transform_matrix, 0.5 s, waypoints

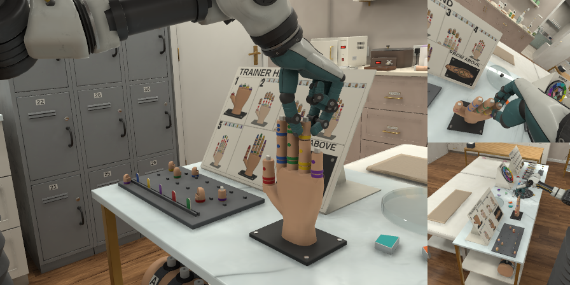R 517 -567 201, 1 6 -100, 97 -24 -1, 10, tips 14 34 124, 24 59 125, 6 59 125, -10 43 56, -22 42 51. Base. Camera 44 -962 331, 58 78 -24, 79 -61 -5
matrix: 0.239 0.971 0.009 0.517 0.969 -0.239 0.064 -0.567 0.064 -0.006 -0.998 0.201; gripper: 0.010; thumb: 0.014 0.034 0.124; index: 0.024 0.059 0.125; middle: 0.006 0.059 0.125; ring: -0.010 0.043 0.056; little: -0.022 0.042 0.051
base: 0.000 0.000 0.000

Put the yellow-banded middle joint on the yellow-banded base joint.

matrix: 0.234 0.972 0.015 0.516 0.970 -0.234 0.060 -0.567 0.061 0.000 -0.998 0.201; gripper: 0.014; thumb: 0.015 0.031 0.124; index: 0.024 0.063 0.125; middle: 0.006 0.062 0.125; ring: -0.010 0.042 0.056
base: 0.000 0.000 -0.001
